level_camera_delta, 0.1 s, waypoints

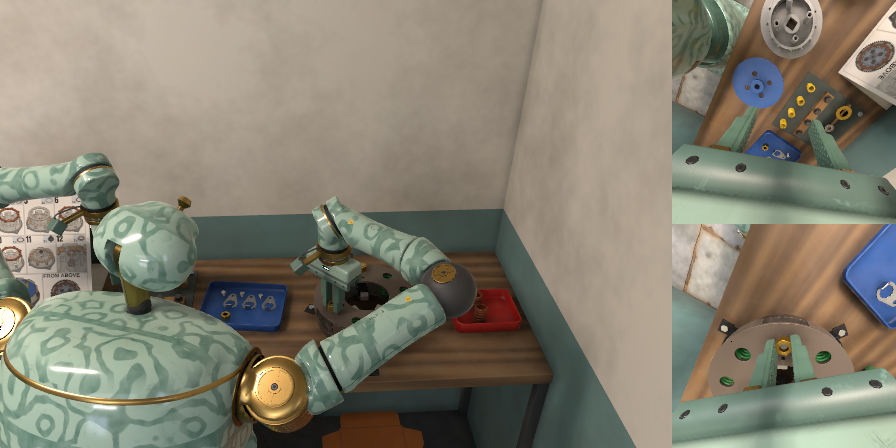R 8 878 1033, 0 100 0, -76 0 65, 18. L -435 786 1026, 0 100 0, -41 0 91, 66. Base. Camera 991, 1 55 84, 100 -2 0

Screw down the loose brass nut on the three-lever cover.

R499499500500582500482 L500500500 B500500500
